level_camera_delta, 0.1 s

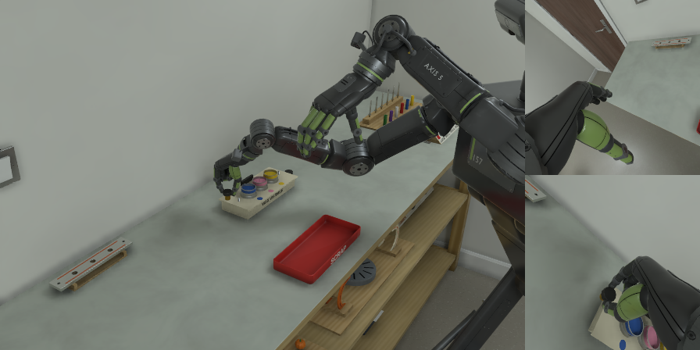R -98 786 1422, 0 100 0, -87 0 49, 10, tips 14 30 124, 16 66 125, 7 45 63, -10 42 56, -22 42 51. L 132 434 975, 0 100 0, 95 0 31, 96, tips 15 12 123, 21 -106 124, 4 -106 125, -13 -107 122, -28 -104 102. Base. Camera 885, 0 46 89, 100 0 0

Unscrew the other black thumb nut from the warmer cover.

R496512495501511500490t501512497i501488497m500500500r500500500l500500500 L500500500 B500500500
